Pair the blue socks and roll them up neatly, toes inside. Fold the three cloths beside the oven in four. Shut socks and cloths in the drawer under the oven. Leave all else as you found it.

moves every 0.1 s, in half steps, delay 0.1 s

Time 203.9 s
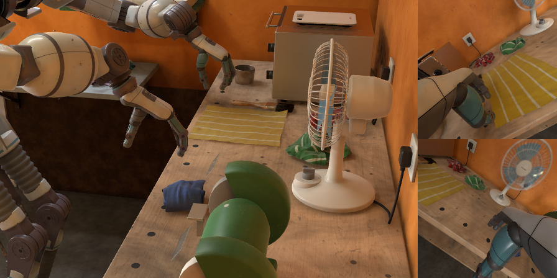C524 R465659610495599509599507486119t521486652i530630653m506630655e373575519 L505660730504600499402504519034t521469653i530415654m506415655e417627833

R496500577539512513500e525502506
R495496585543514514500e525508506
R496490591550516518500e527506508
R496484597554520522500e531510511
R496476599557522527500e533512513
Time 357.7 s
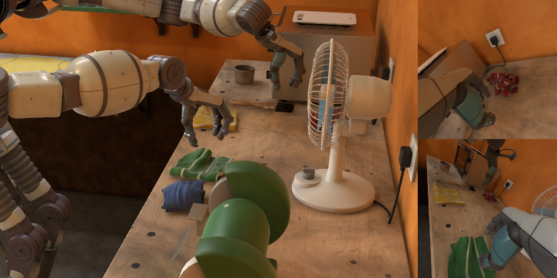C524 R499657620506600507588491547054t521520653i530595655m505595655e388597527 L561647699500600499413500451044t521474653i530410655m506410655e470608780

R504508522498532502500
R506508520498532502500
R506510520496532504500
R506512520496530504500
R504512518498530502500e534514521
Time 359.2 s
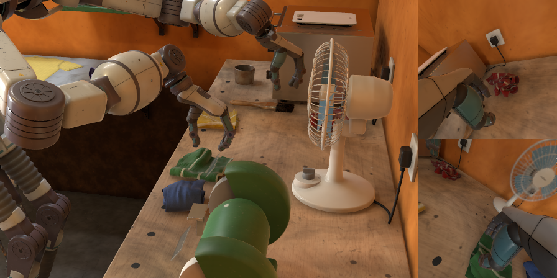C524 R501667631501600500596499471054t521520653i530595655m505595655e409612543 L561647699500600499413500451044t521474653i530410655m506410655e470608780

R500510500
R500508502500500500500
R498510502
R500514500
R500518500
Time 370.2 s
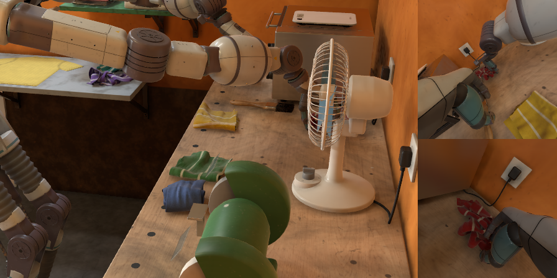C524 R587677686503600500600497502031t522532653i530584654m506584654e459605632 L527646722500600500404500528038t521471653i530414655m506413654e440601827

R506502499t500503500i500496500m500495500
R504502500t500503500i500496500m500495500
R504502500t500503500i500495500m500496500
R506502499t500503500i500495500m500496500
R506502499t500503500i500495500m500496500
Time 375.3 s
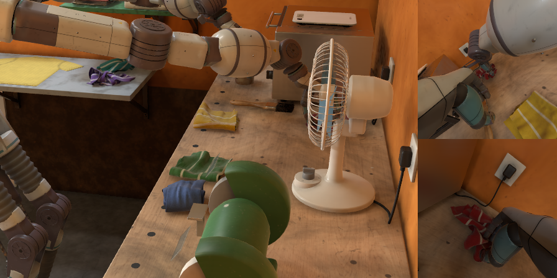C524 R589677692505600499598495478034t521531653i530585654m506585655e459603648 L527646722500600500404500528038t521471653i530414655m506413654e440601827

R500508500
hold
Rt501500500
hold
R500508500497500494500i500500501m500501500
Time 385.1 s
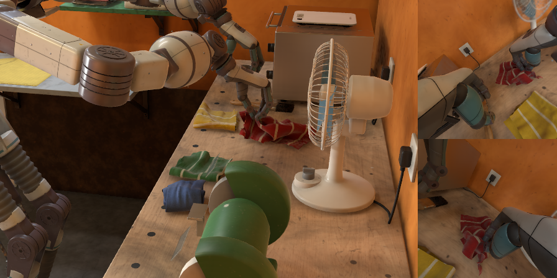C524 R534664671515599500599485497000t521551652i530570655m506564653e441601572 L527646722500600499404500528038t521471653i530414655m506413654e440601827

R476516496500498498500
R478514496500498498500
R480512500500498498500
R484514497500500498500
hold
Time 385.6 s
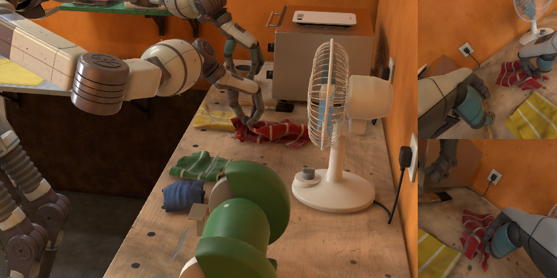C524 R529667670517599500599483498000t521551652i530570655m506564653e438604569 L527646722500600499404500528038t521471653i530414655m506413654e440601827

hold
hold
R500500500
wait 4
R498504500
R498510500t502508497i500491497
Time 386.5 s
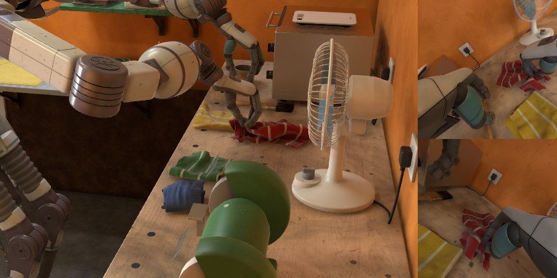C524 R528668670517599500599483498000t521551652i530570655m506564653e438605568 L527646722500600500404500528038t521471653i530414655m506413654e440601827

R498512500t501500500i500497499m500505501
R498508500t501496501i500499499m500506501
Rt500491502i500504500m500509502
Rt500487501i500509500m500510501
Rt500490500
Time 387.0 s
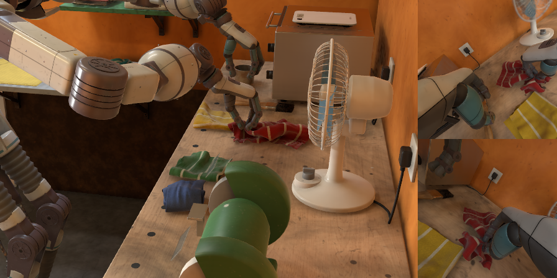C524 R528670670517599500599483498010t521543653i530574654m506573655e438606569 L527646722500600500404500528038t521471653i530414655m506413654e440601827

Rt500495500i500504500
Rt500499500
Rt500499500i500501500m500502500
R500496500t500498500i500503500m500503500
R500490500t500499500i500501500m500502500
R500482500t500496500i500504500m500504500
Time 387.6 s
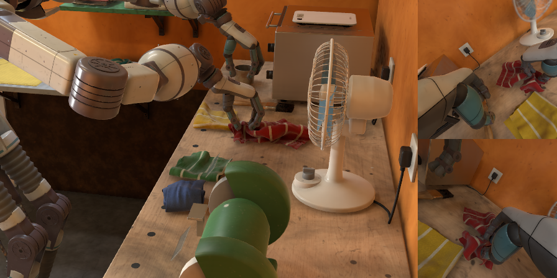C524 R528669670517599500599483498022t521537653i530580654m506579654e438605568 L527646722500600500404500528038t521471653i530414655m506413654e440601827

R500478498t500498500i500501500m500502500e502482496
R500476496t500496500i500504500m500504500
R499474494500502502500
R499474492500504504500
R503470490500504504500 Lt500499500i500502500m500502500
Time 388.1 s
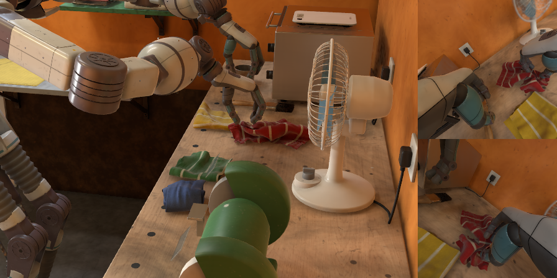C524 R528663669516599500599484497031t521532653i530584654m506584654e438601567 L527646722500600500404500528038t521471653i530414655m506413654e440601827

R505466484500504504500 L508498497500496500500i500501500m500501500
R504464476500506504500e499472488 L515498493500494500500t500495499i500503499m500501499
R505466467501506506500 L523500486500492500500t500498500i500501500m500501500
R507470459501506506500 L527500484500490500500t500498500i500502500
R508474453501508506500 L531500481500488500500t501495499i500504499m500502500
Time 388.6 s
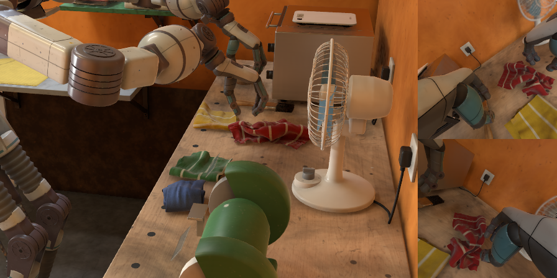C524 R529654662512599500599488492032t521532653i530584654m506584654e437595563 L531646720500600499403500523033t521468653i530416654m506415654e444603823

R508478449501508506500 L532502477500488500500t500501500i500499500m500499500
R510484447501508506500e484482477 L534504473500486500500t500502501m500500501
R509490445501508506500e484484477 L536504473502486500500
R510496447501506506500e484488479 L538506471502484500500m500501500
R512502447501506506500 L537512467500484500500
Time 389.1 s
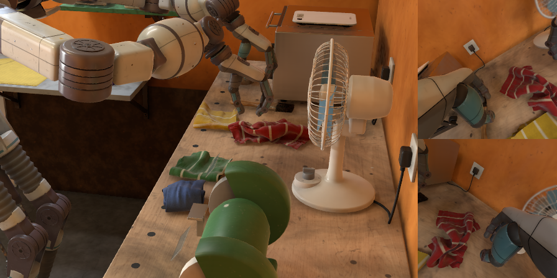C524 R531649648506600500599494485032t521532653i530584654m506584654e432592557 L540647714499600499401499510033t521469653i530416654m506415655e453606812

R512500453501506506500 L537512465500482500500
R508504455501506506500 L537516465500482500500e534508449
R509504459500506504500 L535520463500482498500
R509504465500504504500 L533522463502482498500
R508506473500504502500 L529526465502484500500
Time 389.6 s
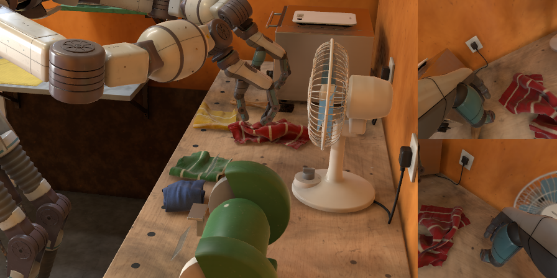C524 R533650636501600500598499480032t521532653i530584654m506584654e429591554 L550651704499600499400499493033t521469654i530415654m506416655e461609798

R506504477500504502500 L528528470500484500500
R503502488 L524534474500484498500
R500500496 L520536476500484498500
L516536481500486500500
L513534485500486500500e510510471
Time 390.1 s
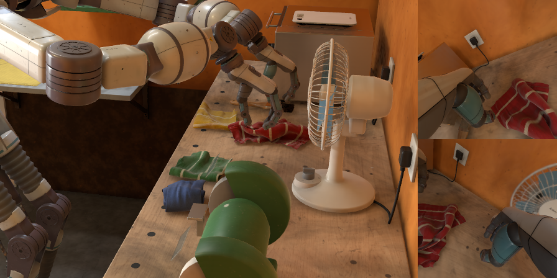C524 R534651632500600500597500478032t521532653i530584654m506584654e428592553 L557660696498600499402498478033t521469654i530415654m506416655e466614786

L507534489502488500500
L505530492502490500500
L504526498500492498500
L502520500500494498500
L500512500500496500500
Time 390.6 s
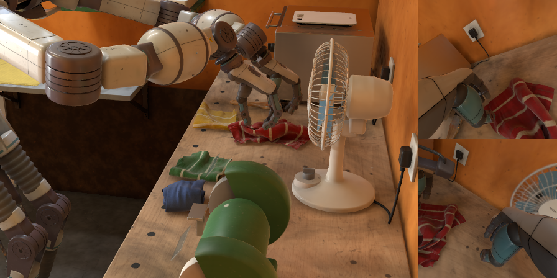C524 R534651632500600500597500478032t521532653i530584654m506584654e428592553 L559668694499600499405498468033t521469654i530415654m506416655e467617781

hold
hold
hold
hold
L502506500
L502514500
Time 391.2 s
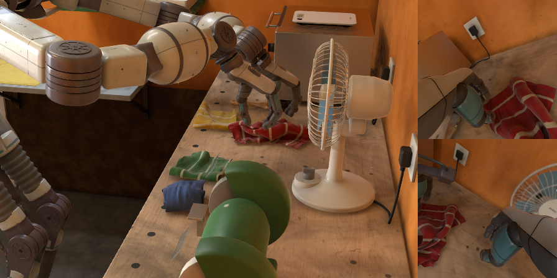C524 R534651632500600500597500478032t521532653i530584654m506584654e428592553 L559669694499600499406498467033t521469654i530415654m506416655e467618780

L502522500
L502526500
L500528500
L500528502
L502522502
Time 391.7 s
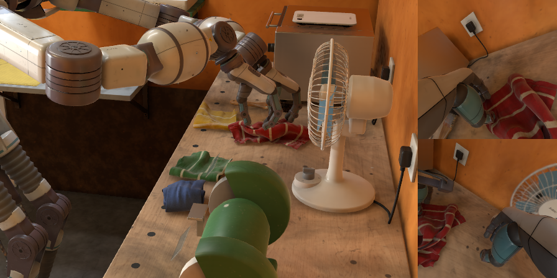C524 R534651632500600500597500478032t521532653i530584654m506584654e428592553 L559675694498600499405498467033t521469654i530415654m506416655e466621780

L502516500e500500500
L500510500
hold
hold
hold
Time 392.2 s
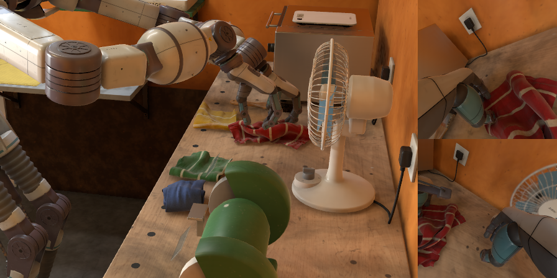C524 R534651632500600500597500478032t521532653i530584654m506584654e428592553 L559678694499600499406499467033t521469654i530416654m506416654e466621780

Lt500498499i500502500m500501500
Lt500495499i500501500
Lt500491498i500504499m500502499
Lt501489498i500506499m500503499
L500504500t501491498
Lm500502500
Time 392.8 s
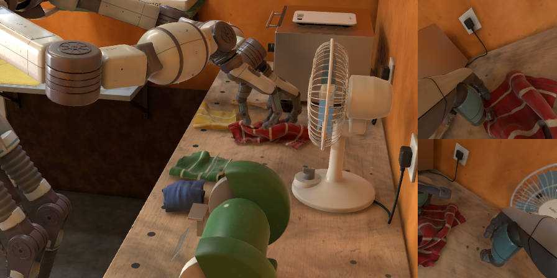C524 R534651632500600500597500478032t521532653i530584654m506584654e428592553 L560678694499600499406499467017t522457651i530421653m506419653e466621780

Lt500497499i500503499m500502500
Lt499509502i500498501m500500501
Lt499508502i500496501m500498501
Lt499503501i500498501m500499501
Lt500502501i500497501
L500502500t500502501m500498501
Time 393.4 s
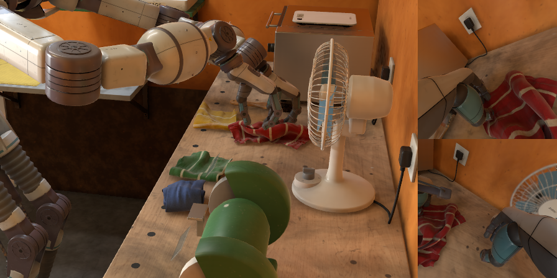C524 R534651632500600500597500478032t521532653i530584654m506584654e428592553 L559678694499600499406499467023t521463653i529421654m506420654e466621780

Lt500498500i500500501m500500501
Lt501492498i500503499m500502499
Lt501489497i500505498m500503499
Li500505499m500503499
Lt500498500i500501500m500501500
Lt499507503i500496502m500500502
Lt499509503m500498502
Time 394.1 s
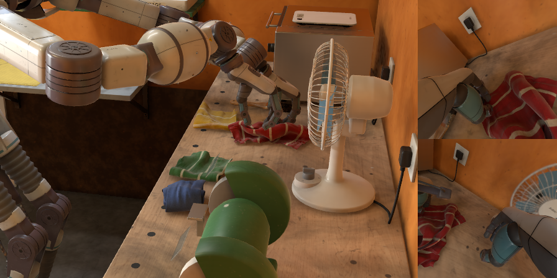C524 R534651632500600500597500478032t521532653i530584654m506584654e428592553 L559678694499600499406499467009t522453651i529425653m506423653e466621780

L500502500t500502501i500499501m500500501
Lt500493498i500505499m500502499
Lt501490498i500506499m500503499
Lt500494498i500504499
Lt500498500i500501500
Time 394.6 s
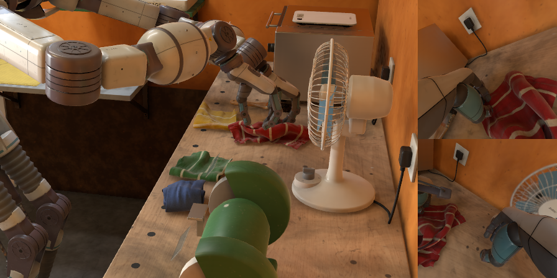C524 R534651632500600500597500478032t521532653i530584654m506584654e428592553 L560678694499600499406499467005t522452651i529428653m506425653e466621780

Lt500502501i500499501
Lt500504501i500498501m500499501
hold
Lt499503501m500500501
Li500498501
Lt500502501
L498504498t500503500i500496500m500498500
L494504499t500505500i500495500m500497500
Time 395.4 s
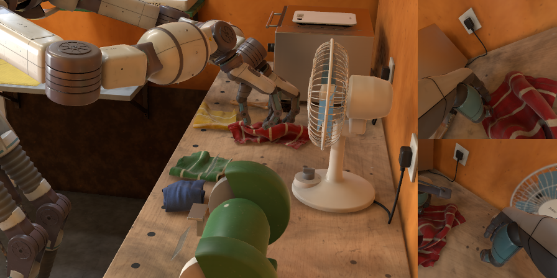C524 R534651632500600500597500478032t521532653i530584654m506584654e428592553 L559678694499600499405499467010t522456653i529427654m506425654e466621780

L494504499500500502500t500508501i500492501m500494501
L496504498t500504501i501496501m500497501
L496504498t500506500i501493501m500494501
L496504498498500502500t500503500
L496504498t500506500i500492501m500492501
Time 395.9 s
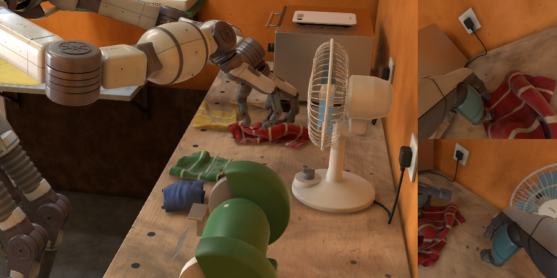C524 R534651632500600500597500478032t521532653i530584654m506584654e428592553 L558678694498600499405498467025t521465653i530420654m506419654e465621780

L496506500500500498500t500505500i500491500m500492500
L496506500503500494500i500492500m500492500
L498506500503500492500
hold
Lt501499500
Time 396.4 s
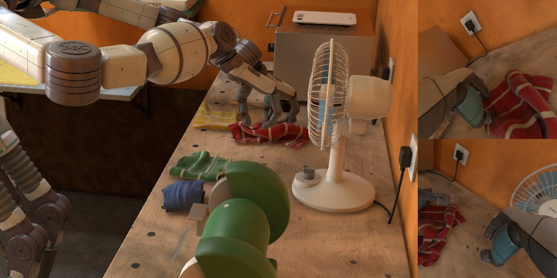C524 R534651632500600500597500478032t521532653i530584654m506584654e428592553 L557678694502600500405502467040t521470653i530410655m506410654e465622781

Lt501494500i500503500m500502500
Lt501490498i500506499m500504499
Lt501486497i499509498m500505499
L502508500500500502500t501491498
L500506500500500504500t501493499i500504500m500503500
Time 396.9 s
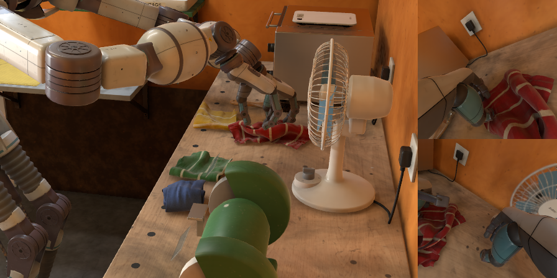C524 R534651632500600500597500478032t521532653i530584654m506584654e428592553 L557678694502600500405502467023t522458651i530417653m506414653e465622781

Li500503500m500503500
Lt500496499i500503500m500503500
Lt500496499i500504499m500503500
L500504500500500498500t500496499m500503500
Li500503500
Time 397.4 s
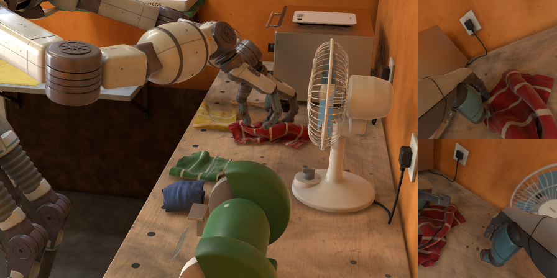C524 R534651632500600500597500478032t521532653i530584654m506584654e428592553 L557678694501600500405501467011t523452650i530422653m506418653e465622780

Lt500498500m500502500
L498504500500500500500t500498500i500502500
Lt500498500i500503500m500502500
Lt500498500m500502500
L500504500500500500500t500498500i500502500m500502500
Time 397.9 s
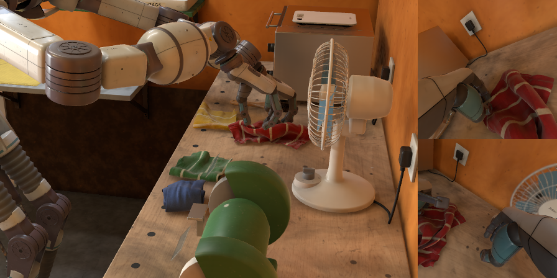C524 R534651632500600500597500478032t521532653i530584654m506584654e428592553 L557678694502600500405502468005t523448650i529426653m506421653e465622781

Lm500502500
Lt499501500
Lt499503502i500499501m500500501
Lt499500500i500501500m500501500
L500504500500500500500t500496499i500503499m500502500
L500504500502500498500t500494498i500504499m500503500
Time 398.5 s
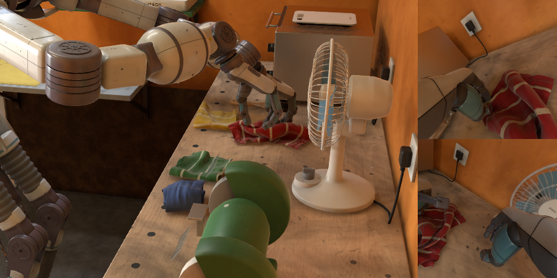C524 R534651632500600500597500478032t521532653i530584654m506584654e428592553 L557678694503600500405503467002t522448650i529427653m506424653e465622781

hold
L498502500500500498500
L498502500500500498500i500504499m500501500
L500502500502500498500t500496499
L500500500502500498500m500501500
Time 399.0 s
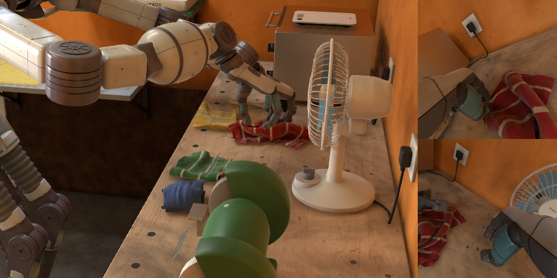C524 R534651632500600500597500478032t521532653i530584654m506584654e428592553 L557678694505600501406505468000t522447650i530428653m506427653e464622781

hold
L500500500500500498500t500495499
Li500505499m500501500
hold
Lt500495498m500502499
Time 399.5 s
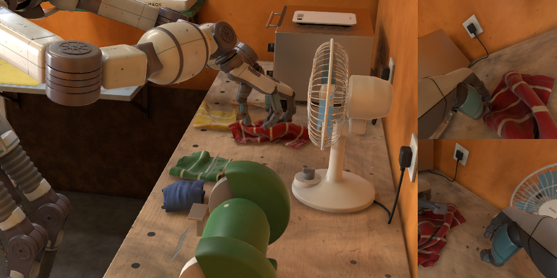C524 R534651632500600500597500478032t521532653i530584654m506584654e428592553 L557678694507600502406507468000t522446651i530428654m506429653e464623781

Lt501494498i500506498
Lm500501500
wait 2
Lm500501500
L500500500500502500500
L500496502500506500500
L500490504500512502500
L503486506500514502500
L503486510500516502500
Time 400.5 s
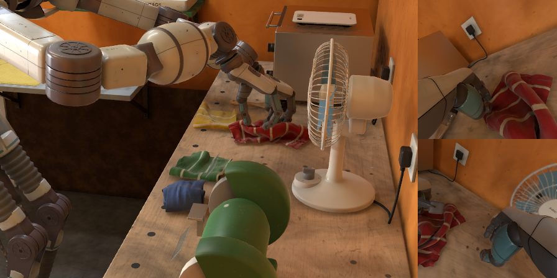C524 R534651632500600500597500478032t521532653i530584654m506584654e428592553 L557677694506600502404506474000t522446651i530428654m506429653e464621784

L503486512500520502500e496480528
L505484514498522502500
L505484514498524502500
L503484516500524502500
L504484518500526502500
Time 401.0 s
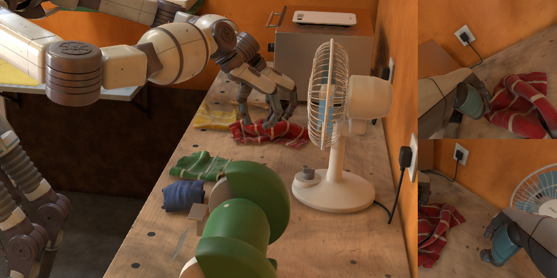C524 R534651632500600500597500478032t521532653i530584654m506584654e428592553 L558673697504600501400504493000t522446651i530428654m506430653e462617791

R502500504t501498500i500501500m500501500e504492504 L506486522498526502500
R503500512500502500500 L506488522498526502500t500494498
R506500522t500499500i500501500 L508488521500526502500
R506502528498502500500 L506488522500526502500i500507498
R511502529498504498500 L506488520498524502500
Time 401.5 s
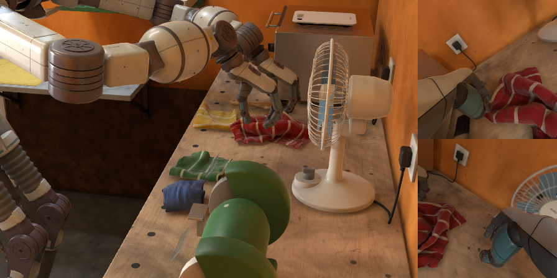C524 R535651635500600500597500477034t521530653i530585654m506585655e431591556 L560669703502600500402502518000t522446651i530428654m506430653e460612799

R513502533500504498500 L506490518498522502500
R515504535500504500500 L506492518500520502500t500493498m500501500
R519506537500504500500e529500536 L505494516500518502500
R525508538500506500500e529500538 L503496514498516502500e497486510
R529510538500506498500e530504542 L503496512498512502500i499508498
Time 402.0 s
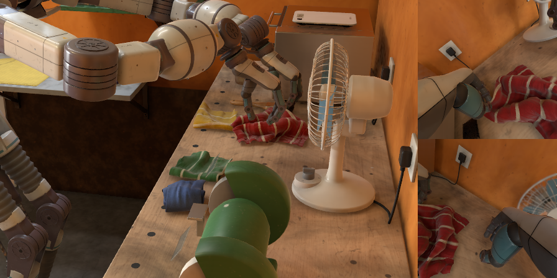C524 R540652645500600500596500472034t521530653i530585654m506585655e438592565 L561667707500600500408500539000t522445651i530428654m506430653e458609803

R531512535500506498500 L503494508500508500500t500493497
R533516531500506498500 L500500504500504500500m500501499
R537516529500504498500 Lt501492497
R536520525500504498500
R536522523500506498500 Lm500501500
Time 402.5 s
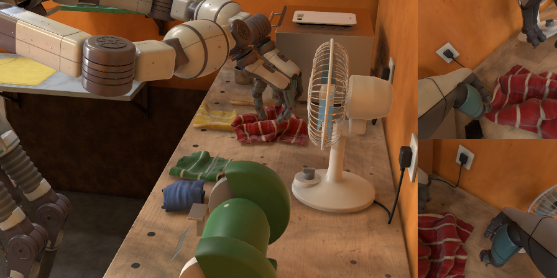C524 R549657654501600500595499467034t521530653i530585654m506585655e445595577 L561666708500600499409500542000t522446651i530429654m506431652e458608803

R534524519498506498500
R531524513498504498500
R529526510500504498500e515506531
R527524508500504498500
R522522504500504498500
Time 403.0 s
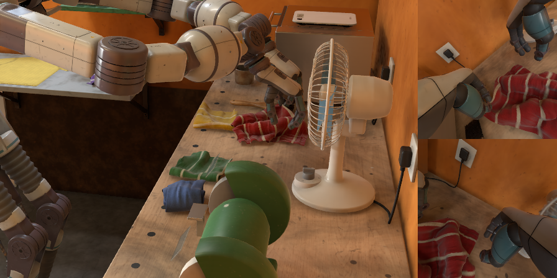C524 R557663657502600499593498463034t521530653i530585654m506585655e450598586 L561666709500600499409500542000t522446651i530429654m506431653e458608803

R516522503
R512518501500502498500
R508512501
hold
R500502500
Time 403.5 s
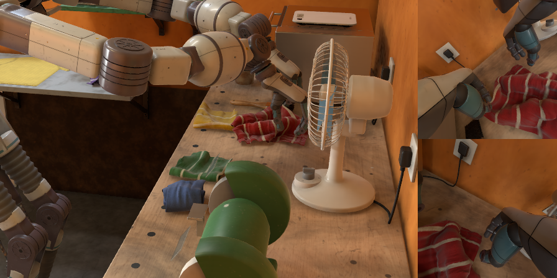C524 R561667658502600499592497461034t521530653i530585654m506585655e451600590 L561666708500600499409500542000t522446651i530429654m506431653e458608803

hold
hold
R506504505
R513508509
R515512513500496502500
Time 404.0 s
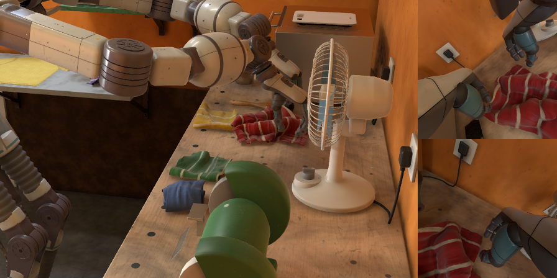C524 R562668659502600499592497462034t521530653i530585654m506585655e451601591 L561666708500600499409500542000t522446651i530429654m506431653e458608803

R517516513
R517522515502496500500
R515526515502494500500
R509528511500496500500
R503528508500496500500e503508512
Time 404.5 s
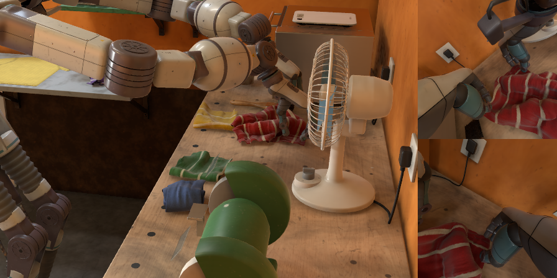C524 R566674662501600500594499466034t521530653i530585654m506585655e453604597 L561666708500600499409500542000t522446651i530429654m506431653e458608803

R499526506500496500500
R498518502
R498512500
hold
hold
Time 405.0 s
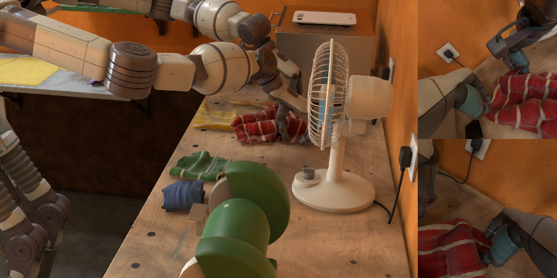C524 R566678663501600500594499467034t521531653i530585654m506585654e453605598 L561666709500600499409501542000t522446651i530429654m506431653e458608803

Rt500499500
Rt500501500i500499500m500498500
Rt501503500m500499500
Rt501508499i500495499m500498499
Rt501513497i500492498m500496499
Rt501513497i500492498
R502506500500500498500t501509498m500497499
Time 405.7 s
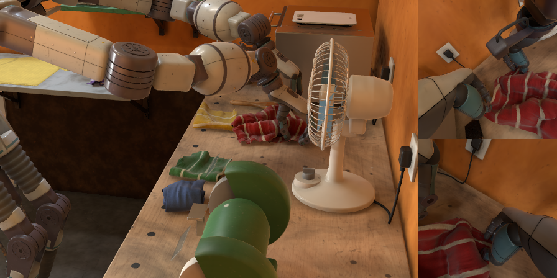C524 R566678663501600500594499467017t522542651i530578653m506581653e452605598 L561666709500600499409500542000t522446651i530429654m506431653e458608803

R500504500t500505499i500497500m500498500
Ri500497500m500498500
R498504500498500498500t500503500m500498500
Ri500497500m500497500
Rt500503500
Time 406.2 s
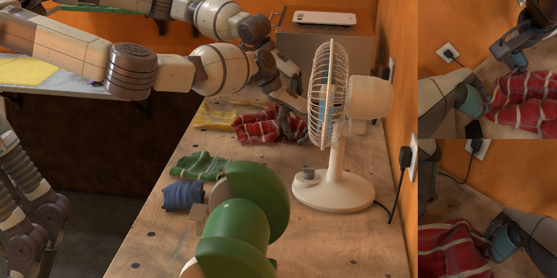C524 R566678663503600499594497467007t522548650i530573652m506577653e452605597 L561666709500600499409501542000t522446651i530429654m506431653e458608803

Rt500503499i500497499m500497500
Rm500497500
Rt500501500i500498500
Rt500499501i500500501m500500501
Rt500498501
Rt500499501m500500501
